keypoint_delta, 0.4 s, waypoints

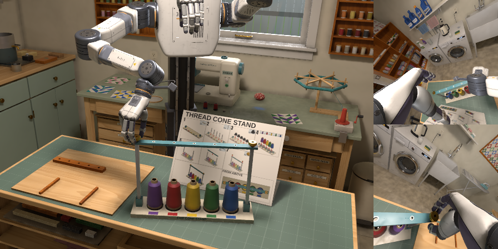R -157 550 1140, -1 100 1, -54 0 -84, 31, tips 15 24 124, 23 70 125, 6 70 125, -10 41 64, -22 39 58. L -2 205 1265, 0 100 0, -17 0 99, 96, tips 15 12 123, 21 -106 124, 4 -106 125, -13 -107 122, -28 -104 102. Base. Camera 840, 1 40 92, 100 -2 0

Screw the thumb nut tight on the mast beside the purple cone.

R500499499461500506541500493t500500500i500500500m500501500r500499502l500500501 L500500500 B500501500
